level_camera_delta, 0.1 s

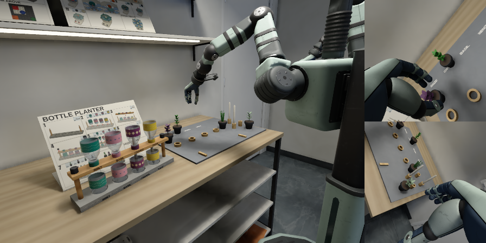R 654 86 1066, 0 100 1, -91 -1 42, 81, tips 13 -10 103, 18 89 104, 3 90 105, -11 90 102. L 45 179 983, -1 100 -1, 64 0 -77, 34, tips 12 -17 104, 20 -62 105, 5 -63 105, -9 -34 55. Base. Camera 1218, -2 28 96, 100 5 0

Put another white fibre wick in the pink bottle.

R500499499500500500500 L534505540500508499501t500500500i500500500m500500500r500500500 B500500500
